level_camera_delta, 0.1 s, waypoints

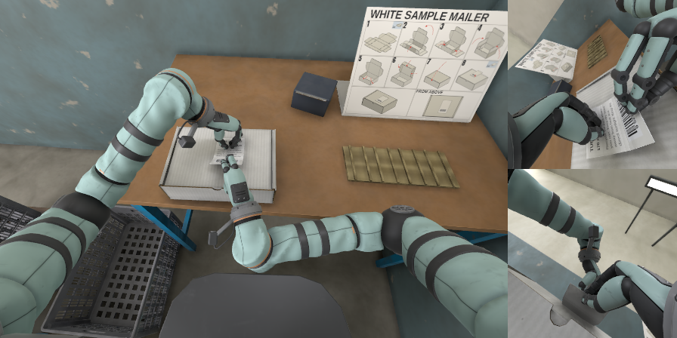R -69 423 277, -33 40 85, -2 -91 42, 0, tips 12 33 104, 16 42 105, 4 41 104. L -66 444 348, -4 100 -1, -93 -4 -37, 3, tips 12 -31 104, 17 -46 105, 4 -47 105. Base. Head 2 50. Camera 1335, 0 85 53, 100 0 0

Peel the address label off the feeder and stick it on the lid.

R500500501499500500500t502512496i500490495m500495497 L499504493499501500503t500500500i501497501m500499501 B500499500
